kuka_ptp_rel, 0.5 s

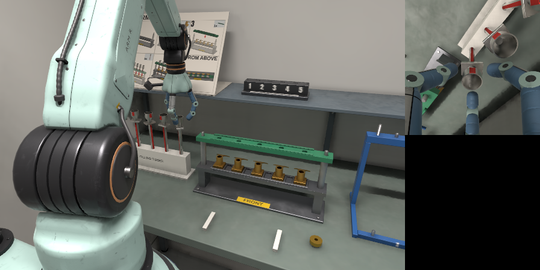R joints -15 30 92 -1 53 9, 517 143 224, 0 1 -100, 99 12 0, 46, tips 0 -31 147, 27 15 146, -27 16 147. Torso joints 315. Base. Camera -235 -282 558, 82 37 -42, 40 -92 -3

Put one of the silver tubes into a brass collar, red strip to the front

PTP_REL {A1 -0.02, A2 0.07, A3 -0.01, A4 -0.01, A5 -0.06, A6 0.02}
GRIP(9.9)
SET_thumb({thumb_x 0.0, thumb_y 13.1, thumb_z -0.1})
SET_index({index_x -11.3, index_y -6.6, index_z -0.8})
SET_middle({middle_x 12.4, middle_y -6.8, middle_z -1.2})
